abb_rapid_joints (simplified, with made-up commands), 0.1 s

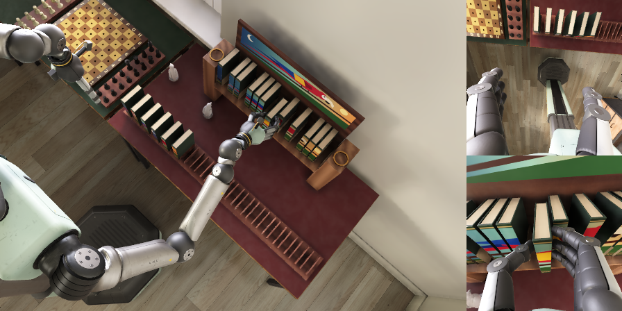R joints 36 22 -19 82 -9 -45 124, 842 -278 299, 92 -2 -39, -1 -100 3, 23, tips 0 -23 145, 23 19 147, 0 19 147, -23 18 146. L joints 154 34 -123 114 -78 49 -109, 434 190 507, 0 0 -100, 0 -100 0, 126, tips 0 76 145, 23 -74 147, 0 -74 147, -23 -74 147. Torso joints 819. Base. Camera 302 -487 1552, 26 16 -95, 67 -74 6
T_ROB_R: MoveAbsJ [36.3,22.5,-19.5,81.6,-9.3,-44.7,123.9], v10, fine, tool0;
T_ROB_R: g_MoveTo 23.4;
T_ROB_R: Set_thumb [0.0,-22.6,144.5];
T_ROB_R: Set_index [23.0,18.9,146.7];
T_ROB_R: Set_middle [0.0,18.5,146.9];
T_ROB_R: Set_ring [-23.0,18.2,146.5];
T_ROB_L: MoveAbsJ [153.6,33.6,-122.6,114.1,-77.6,48.8,-109.5], v10, fine, tool0;
T_ROB_L: g_MoveTo 126.1;
T_ROB_L: Set_thumb [0.0,75.7,144.9];
T_ROB_L: Set_index [23.0,-74.1,146.5];
T_ROB_L: Set_middle [0.0,-74.1,146.5];
T_ROB_L: Set_ring [-23.0,-74.1,146.5];
Set_torso [818.5];
Set_base [0.0,0.0,0.0];

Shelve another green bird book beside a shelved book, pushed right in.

T_ROB_R: MoveAbsJ [36.2,22.5,-19.5,81.6,-9.2,-44.7,123.9], v10, fine, tool0;
T_ROB_R: g_MoveTo 29.5;
T_ROB_R: Set_thumb [0.0,-26.2,144.5];
T_ROB_R: Set_index [23.0,22.1,146.7];
T_ROB_R: Set_middle [0.0,21.7,146.9];
T_ROB_R: Set_ring [-23.0,21.4,146.5];
